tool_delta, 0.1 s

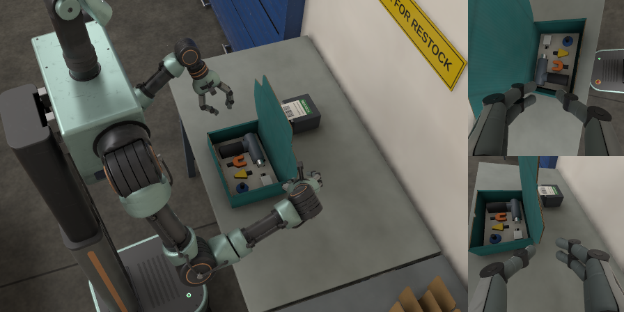R 204 1241 782, 10 68 73, 97 -22 8, 30, tips 0 -24 145, 12 23 147, -12 23 147. L -42 1226 1055, 42 89 -15, -85 33 -41, 30, tips 0 24 146, 12 -23 147, -12 -23 146. Base. Camera 1475, 0 82 57, 100 0 0

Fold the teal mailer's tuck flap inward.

R500500500500500500501t500500500i500500500m500500500 L517454472512506507501t500500500i500500500m500500500 B500500500
